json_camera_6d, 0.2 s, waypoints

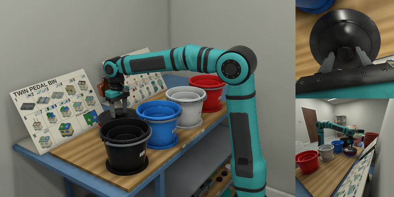R -136 66 1493, 4 93 38, -70 30 -65, 62. Camera 722, -4 -93 -37
{"arm": {"position": [-0.136, 0.066, 1.493], "rotation": [0.713, 0.235, -0.661, -0.700, 0.296, -0.650], "gripper": 0.062}}

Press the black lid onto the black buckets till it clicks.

{"arm": {"position": [-0.135, 0.069, 1.494], "rotation": [0.713, 0.236, -0.660, -0.700, 0.295, -0.650], "gripper": 0.028}}
